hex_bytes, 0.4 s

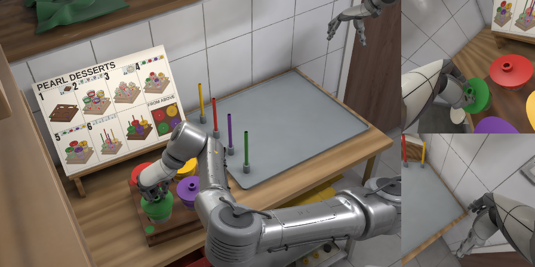R 455 865 1377, 0 100 0, -80 0 60, 104, tips 9 -10 133, 25 112 135, 6 113 135, -11 113 131. L -206 969 789, -2 100 -1, 95 2 31, 8, tips 16 -33 134, 17 -66 136, 7 -48 68, -11 -47 60. Base. Camera 1112, -5 68 73, 100 8 0

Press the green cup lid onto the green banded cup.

800800800800800800000800800800800800800800800800800800800800800800800800800CF97DB93B83E7E6718844800800800800800800800800800
